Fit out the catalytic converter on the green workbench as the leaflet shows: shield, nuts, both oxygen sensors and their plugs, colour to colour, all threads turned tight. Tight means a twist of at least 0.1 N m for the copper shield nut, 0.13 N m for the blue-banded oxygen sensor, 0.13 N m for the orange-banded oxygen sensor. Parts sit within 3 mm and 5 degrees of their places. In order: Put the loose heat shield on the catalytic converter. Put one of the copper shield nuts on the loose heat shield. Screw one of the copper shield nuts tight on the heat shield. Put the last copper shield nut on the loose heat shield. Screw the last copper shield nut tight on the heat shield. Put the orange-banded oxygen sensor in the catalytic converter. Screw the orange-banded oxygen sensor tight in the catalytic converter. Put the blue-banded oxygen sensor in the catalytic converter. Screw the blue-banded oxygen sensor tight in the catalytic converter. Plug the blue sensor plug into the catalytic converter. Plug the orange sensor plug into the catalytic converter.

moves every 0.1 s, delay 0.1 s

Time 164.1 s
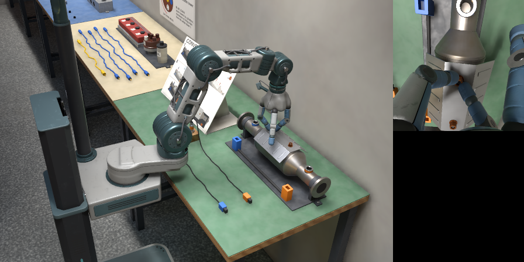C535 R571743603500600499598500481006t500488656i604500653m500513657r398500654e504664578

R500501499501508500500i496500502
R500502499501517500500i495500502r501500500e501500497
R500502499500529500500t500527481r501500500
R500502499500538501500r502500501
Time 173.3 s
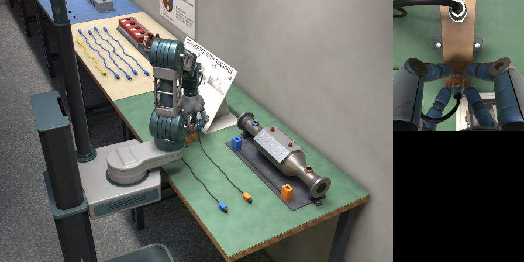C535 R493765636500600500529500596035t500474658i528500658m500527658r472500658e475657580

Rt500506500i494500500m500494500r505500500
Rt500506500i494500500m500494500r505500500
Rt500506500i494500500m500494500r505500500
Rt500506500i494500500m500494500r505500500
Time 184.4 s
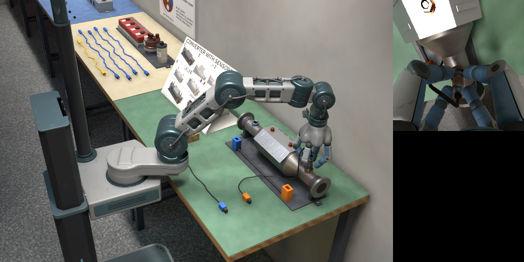C535 R597745554500600500592500461028t500477657i524500657m500524657r476500658e525677557

R499500500500443500500
R499500501500443500500e500501491
R500499500500444500500
R500500499500444500500
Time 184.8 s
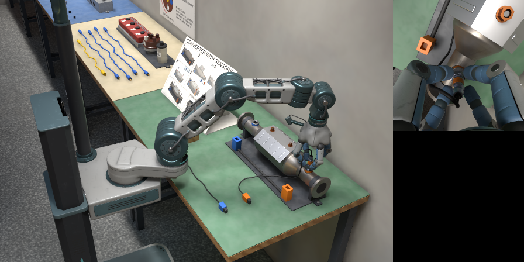C535 R597745554500600500591500541028t500477657i524500657m500524657r476500658e525677554

R500500500500443500500
R500500500500455500500
R500500500500478500500
hold
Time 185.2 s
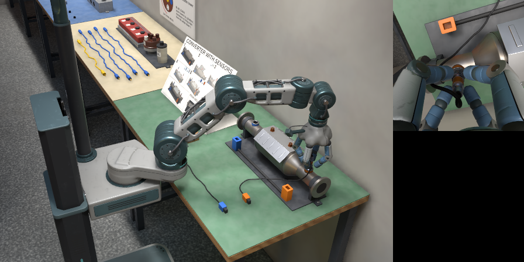C535 R597745554500600500544500590028t500477657i524500657m500524657r476500658e525678553

hold
R500500500500500500500t500505500i495500500m500495500r505500500
hold
Rt500505500i495500500r505500500
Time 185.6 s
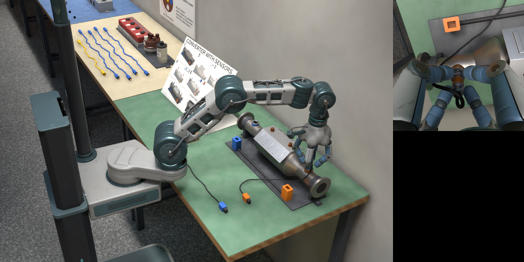C535 R597745554500600500542500591024t500479657i522500658m500522657r478500658e525678553

Rt500505500i495500500m500495500r505500500
Rt500505500i495500500m500495500r505500500
Rt500503500i495500500m500495500r505500500
Ri499500499m500499499r502500499
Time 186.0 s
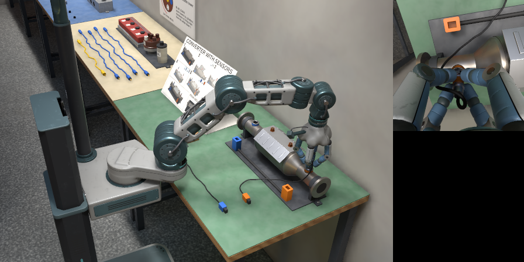C535 R597745554500600500543500590015t500484658i517500658m500517658r483500658e525678553

Rt500505498i493500497m500493497r507500497
Rt500509496i488500494m500488494r512500494
Rt500510495i486500493m500486493r515500493
R500500500500512500500
R500500500500532500500
R500500500500547500500
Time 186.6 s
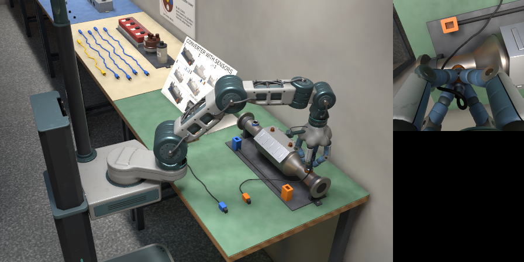C535 R597745554500600500560500580012t500485658i515500657m500516657r484500658e524678553

R500500500500552500500
R500500500500553500500
R500500500500553500500
R500500500500553500500
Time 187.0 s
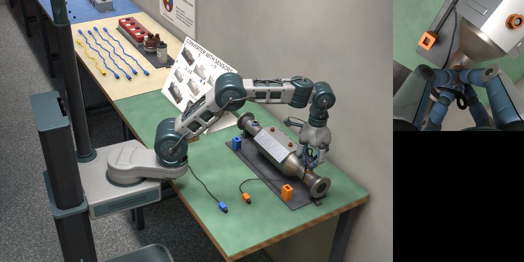C535 R597745554500600500599500516012t500485658i515500657m500516657r484500658e524677556

R500500500500553500500
R500500500500553500500
R500499500500553500500
R500499500500553500500
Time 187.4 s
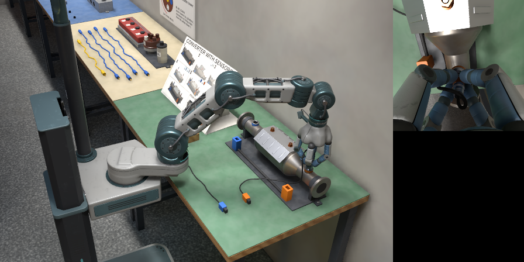C535 R597745554500600500582500443012t500485658i515500657m500516657r484500658e525677558

R500500500500553500500
R500499500500553500500
R500499500500553500500
R500499500500553500500
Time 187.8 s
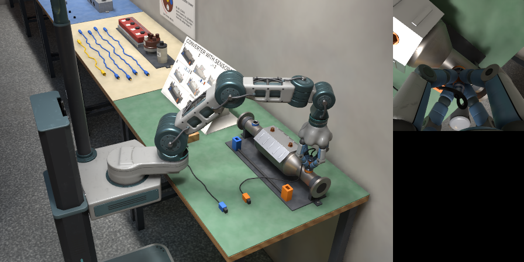C535 R597745554500600500519500402012t500485658i515500657m500516657r484500658e525678560

R500499500500553500500
R500499500500553500500
R499499500500553500500
R499499500499553500500
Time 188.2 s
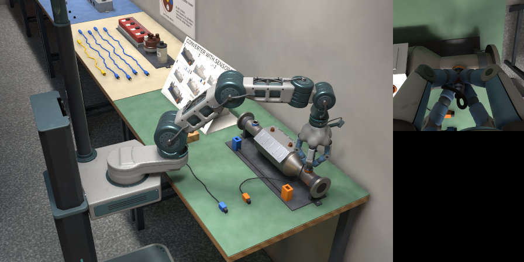C535 R597745554500600501445500416012t500485658i516500657m500516657r484500658e525679562

R500499500499553500500
R500499500500541500500e499500501
R499499500500521500500
hold
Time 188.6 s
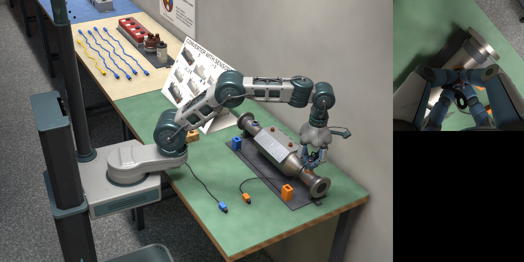C535 R597745554500600500409500459012t500485658i515500657m500516657r484500658e525679563

hold
Rm500487494r513500493
Rt500505497i492500496m500492496r508500495
Rt500497499i501500499m500501499r499500498
Rt500493500i507500500m500507500r493500500
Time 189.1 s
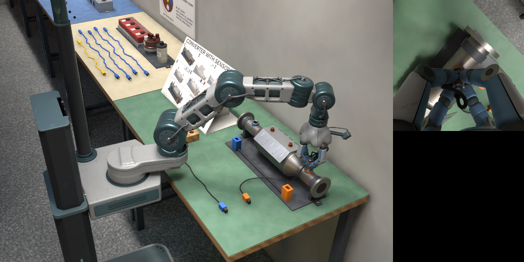C535 R597745554500600500409500459014t500484657i516500657m500516657r483500657e525679563

Rt500492500i508500500m500508500r493500500
Ri508500500r493500500
Ri504500500m500503500r497500500
Ri501500500
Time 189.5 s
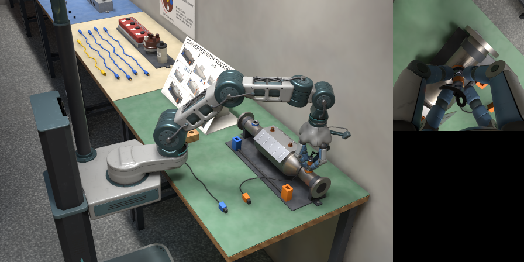C535 R597745554500600500409500459029t500476657i524500657m500524657r477500657e525679563

R500500500500499500500t500501500
R500501500500492500500t500501500
R500501500500482500500
R500500500500466500500
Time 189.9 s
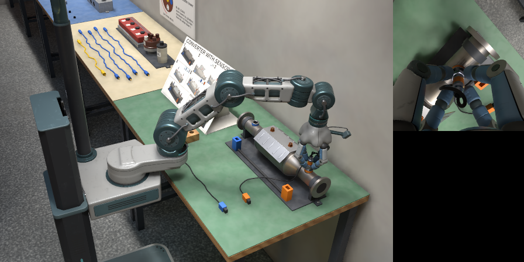C535 R597745554499600500415500448028t500477657i524500657m500524657r477500657e525679563

R500500500500452500500
R500500500500445500500
R500500500500444500500
R500500500501444500500
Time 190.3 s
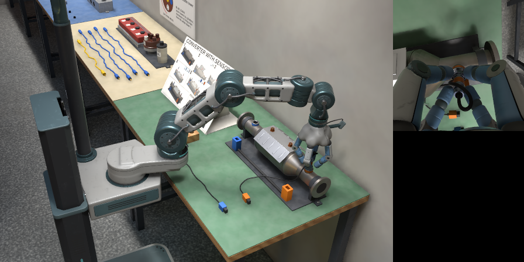C535 R597745554500600500472499404028t500477657i524500657m500524657r477500657e525678562

R500500499501443500500
R500500499500443500500
R500500500500444500500
R500500501500444500500
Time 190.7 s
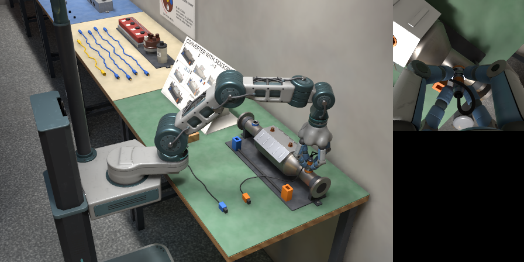C535 R597745554500600500552500414028t500477657i524500657m500524657r477500657e525677559

R500499499501443500500
R500499500501443500500
R500500500500444500500
R500500500500444500500
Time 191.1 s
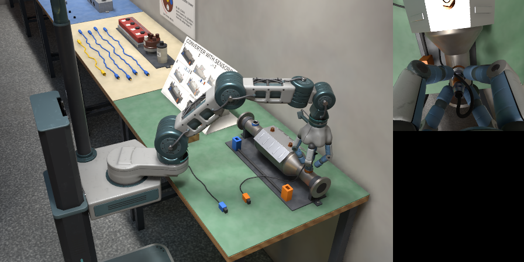C535 R597745554500600500598500480028t500477657i524500657m500524657r477500657e525677557

R500500500500443500500
R500500500500443500500
R500500500500443500500
R500500500500444500500
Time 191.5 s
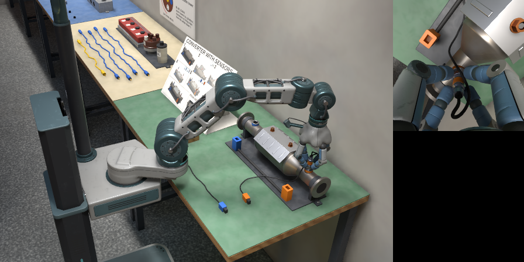C535 R597745554500600500581500559028t500477657i524500657m500524657r477500657e525677554

R500500500500448500500
R500500500500466500500
hold
R500500500500498500500
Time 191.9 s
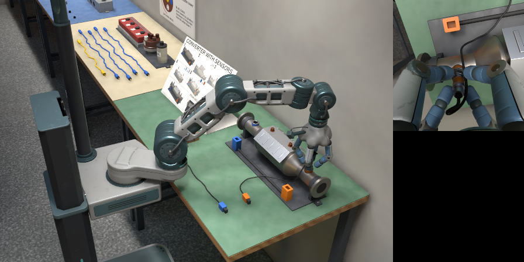C535 R597745554500600500542500591028t500477657i524500657m500524657r477500657e525678553

Rt500505500i495500500m500496500r504500500
hold
Rt500505500i495500500m500496500r504500500
Rt500505500i495500500m500495500r504500500
